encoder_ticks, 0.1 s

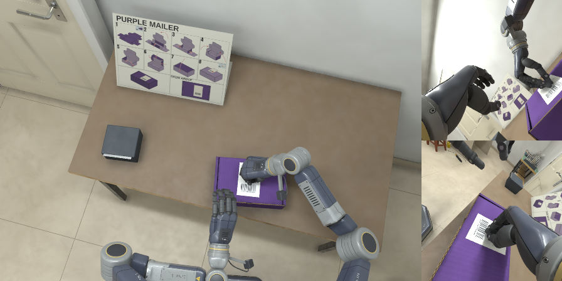R joints 16 68 -64 60 88 -77 -48, 548 2 873, -8 1 -100, 9 100 0, 0, tips 13 40 123, 22 48 125, 3 49 124, -13 51 122, -28 53 110. L joints 44 55 -123 125 -55 -92 69, 459 92 982, 88 22 -43, -48 31 -82, 47, tips 15 -16 124, 21 -77 125, 4 -78 125, -13 -78 122, -28 -80 109. Torso joints 522. Base. Camera 216 104 2279, 31 3 -95, 7 -100 -1
2227,2818,1321,2729,3048,1167,1499,0,13,40,123,22,48,125,3,49,124,-13,51,122,-28,53,110,2545,2671,652,3475,1419,999,2828,47,15,-16,124,21,-77,125,4,-78,125,-13,-78,122,-28,-80,109,522,0,0,2048

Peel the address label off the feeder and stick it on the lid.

2239,2817,1321,2760,3044,1157,1523,1,14,42,122,23,51,126,3,49,124,-13,51,122,-28,53,109,2544,2669,653,3474,1418,997,2826,47,15,-16,124,21,-77,125,4,-78,125,-13,-78,122,-27,-80,109,522,0,0,2048
